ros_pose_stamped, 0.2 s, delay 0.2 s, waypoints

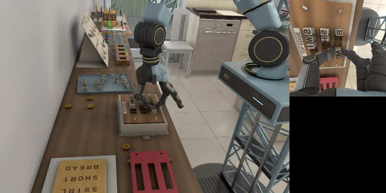R 488 -38 76, -12 0 -99, -99 9 12, 17, tips 0 -20 175, 30 106 171, 0 20 178, -30 105 171. Base. Camera 728 715 545, -23 -84 -48, -97 23 7
pose: {position: {x: 0.4877, y: -0.0385, z: 0.0757}, orientation: {x: 0.672, y: -0.738, z: -0.042, w: 0.043}}
gripper: {position: 0.0165}
thumb: {thumb_x: 0.0000, thumb_y: -0.0198, thumb_z: 0.1752}
index: {index_x: 0.0303, index_y: 0.1062, index_z: 0.1707}
middle: {middle_x: 0.0000, middle_y: 0.0200, middle_z: 0.1777}
ring: {ring_x: -0.0303, ring_y: 0.1052, ring_z: 0.1710}
base: {forward: 0.0000, left: 0.0000, turn_left: 0.000}

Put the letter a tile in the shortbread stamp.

pose: {position: {x: 0.4877, y: -0.0385, z: 0.0837}, orientation: {x: 0.669, y: -0.741, z: -0.043, w: 0.043}}
gripper: {position: 0.0205}
thumb: {thumb_x: 0.0000, thumb_y: -0.0235, thumb_z: 0.1758}
index: {index_x: 0.0303, index_y: 0.1095, index_z: 0.1688}
middle: {middle_x: 0.0000, middle_y: 0.0199, middle_z: 0.1771}
ring: {ring_x: -0.0303, ring_y: 0.1087, ring_z: 0.1690}
base: {forward: -0.0009, left: 0.0000, turn_left: 0.000}
